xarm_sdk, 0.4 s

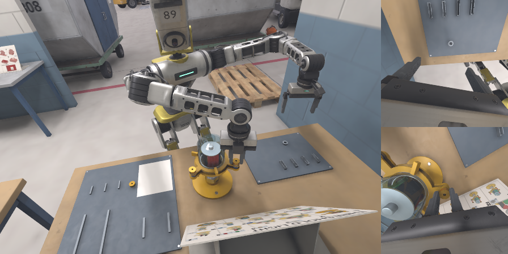R 523 -43 158, 0 0 -100, 63 78 0, 24. L 466 347 178, 0 0 -100, -62 -79 0, 110. Base. Camera 850 -358 676, -71 33 -63, 49 87 -10
right.set_servo_cartesian([522.5, -43.3, 157.6, 179.8, -0.2, 141.3])
right.set_gripper_position(188)
left.set_servo_cartesian([466.1, 346.6, 178.4, 179.8, 0.1, -38.1])
left.set_gripper_position(850)
base.move(0.0, 0.0, 0.0)

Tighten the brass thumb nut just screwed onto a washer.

right.set_servo_cartesian([523.3, -44.1, 157.6, 179.9, -0.2, 135.0])
right.set_gripper_position(3)
base.move(-0.2, 0.0, 0.0)
